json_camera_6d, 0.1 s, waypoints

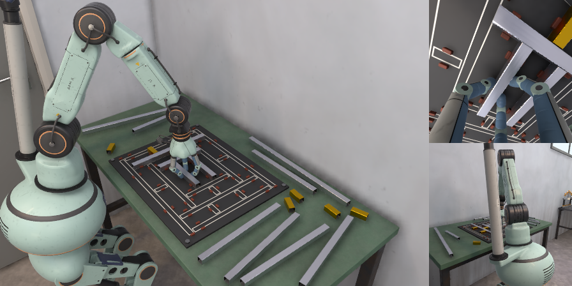R -102 103 1332, 4 82 57, 80 -37 47, 28, tips 0 -18 148, 20 13 147, -20 13 147. Base. Camera 844, -3 -83 -56
{"arm": {"position": [-0.102, 0.103, 1.332], "rotation": [-0.597, -0.438, 0.672, 0.801, -0.369, 0.471], "gripper": 0.028, "thumb": [0.000, -0.018, 0.148], "index": [0.020, 0.013, 0.147], "middle": [-0.020, 0.013, 0.147]}, "base": [0.000, 0.000, 0.000]}

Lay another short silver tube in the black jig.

{"arm": {"position": [-0.102, 0.095, 1.328], "rotation": [-0.597, -0.438, 0.672, 0.801, -0.369, 0.471], "gripper": 0.043, "thumb": [0.000, -0.029, 0.147], "index": [0.028, 0.017, 0.147], "middle": [-0.028, 0.017, 0.146]}, "base": [0.000, 0.000, 0.000]}
